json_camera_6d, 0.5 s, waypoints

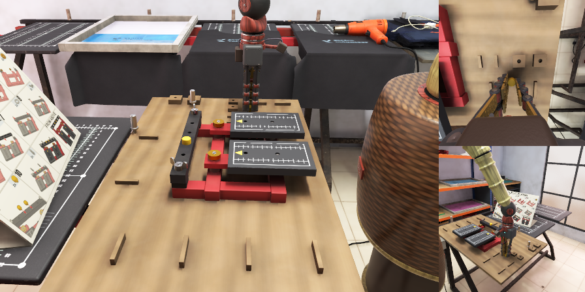R 91 -128 1058, 1 87 50, 4 -50 87, 18. Camera 461, -1 -87 -50
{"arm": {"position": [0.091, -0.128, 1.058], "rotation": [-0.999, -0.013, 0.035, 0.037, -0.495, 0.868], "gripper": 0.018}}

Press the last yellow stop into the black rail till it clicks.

{"arm": {"position": [0.084, -0.185, 1.013], "rotation": [-0.999, -0.015, 0.034, 0.037, -0.497, 0.867], "gripper": 0.010}}
